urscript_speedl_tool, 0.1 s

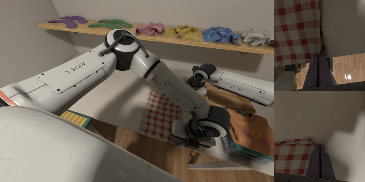R 284 484 349, 5 98 21, 91 4 -41, 2. L 187 485 98, -3 100 1, 96 3 -29, 2. Base. Head 24 49. Camera 1280, 0 76 65, 100 0 0

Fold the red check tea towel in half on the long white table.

speedl(in_tool([0.006, -0.013, -0.029, -0.10, 0.05, -0.02]), a=5) # right
rq_move(253) # right
speedl(in_tool([0.001, -0.010, -0.036, -0.10, -0.01, 0.00]), a=5) # left
rq_move(255) # left
set_base([0.000, 0.000, 0.00])
set_head([0.00, 0.00])
